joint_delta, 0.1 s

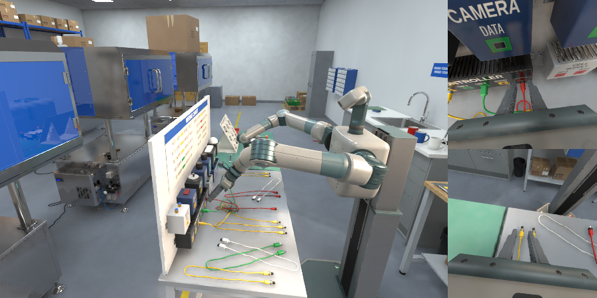R joints 100 58 -120 92 -66 101 -151, 449 -457 889, -62 0 -78, 0 100 0, 30. L joints 104 9 -127 93 -123 55 103, 756 13 887, 62 0 -79, -1 -100 0, 30. Torso joints 679. Base. Camera 544 1177 1623, 11 -93 -35, -99 -12 0

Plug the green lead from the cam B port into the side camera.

L507503502511502505503500 B500500500
